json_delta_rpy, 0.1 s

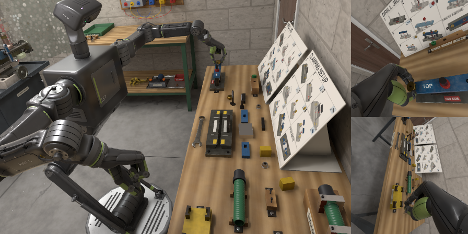R 451 -449 202, 35 -20 -91, 40 91 -4, 0, tips 14 37 123, 19 48 125, 6 44 68, -10 41 60, -22 40 55. L 421 602 102, -1 -1 -100, -85 -52 1, 21, tips 16 -29 124, 24 -66 125, 6 -66 124, -10 -41 60, -21 -40 54. Base. Camera 748 -837 703, -34 77 -54, 94 33 -12

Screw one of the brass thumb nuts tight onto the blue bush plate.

{"left": {"position": {"x": -0.2, "y": 0.3, "z": -0.2}, "rotation": {"roll": 0.0, "pitch": 0.0, "yaw": -9.0}, "grip": 0.07, "thumb": {"thumb_x": -1.3, "thumb_y": 0.3, "thumb_z": 0.9}}}
